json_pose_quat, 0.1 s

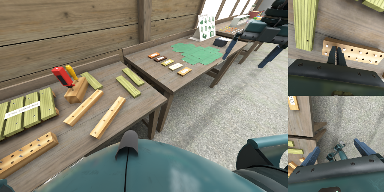R 421 -443 317, 1 1 -100, -64 -77 -1, 110. L 225 566 71, 0 0 -100, 59 -81 0, 6. Base. Camera 108 -10 500, 67 -8 -73, -12 -99 0
{"right": {"position": [0.421, -0.443, 0.317], "rotation": [0.005, -0.941, 0.338, -0.002], "gripper": 0.110}, "left": {"position": [0.225, 0.566, 0.071], "rotation": [0.000, -0.951, -0.308, -0.002], "gripper": 0.006}, "base": [0.000, 0.000, 0.000]}

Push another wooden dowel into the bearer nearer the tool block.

{"right": {"position": [0.421, -0.443, 0.316]}, "left": {"position": [0.248, 0.552, 0.085], "rotation": [0.001, -0.951, -0.308, -0.001], "gripper": 0.000}}
